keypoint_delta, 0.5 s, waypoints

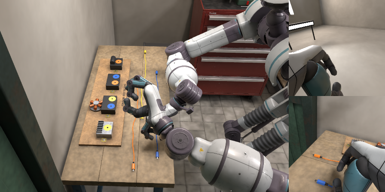R 58 916 700, -5 93 -36, -100 -3 6, 10, tips 24 36 133, 26 80 135, 8 54 93. L -63 598 646, -86 23 45, -12 78 -62, 10, tips 24 -36 133, 26 -80 135, 8 -54 93. Base. Camera 972, 1 68 73, 100 -1 0

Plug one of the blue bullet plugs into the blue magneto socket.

R500500500505500500496500500t500500500i500500500m500500500 L455584489490438510517459527t500500501i500500500m499500500
